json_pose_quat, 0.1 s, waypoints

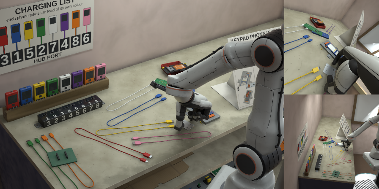R 395 -225 7, -1 -1 -100, -10 -99 1, 28, tips 23 32 154, 23 101 157, 9 62 106, -14 57 94, -30 56 84. Camera -144 1156 1139, 39 -72 -57, -85 -52 8
{"arm": {"position": [0.395, -0.225, 0.007], "rotation": [0.006, 0.999, -0.052, -0.005], "gripper": 0.028, "thumb": [0.023, 0.032, 0.154], "index": [0.023, 0.101, 0.157], "middle": [0.009, 0.062, 0.106], "ring": [-0.014, 0.057, 0.094], "little": [-0.030, 0.056, 0.084]}}

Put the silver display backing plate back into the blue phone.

{"arm": {"position": [0.398, -0.224, -0.002], "rotation": [0.003, 0.998, -0.058, -0.002], "gripper": 0.027, "index": [0.023, 0.101, 0.156], "middle": [0.009, 0.062, 0.105]}}
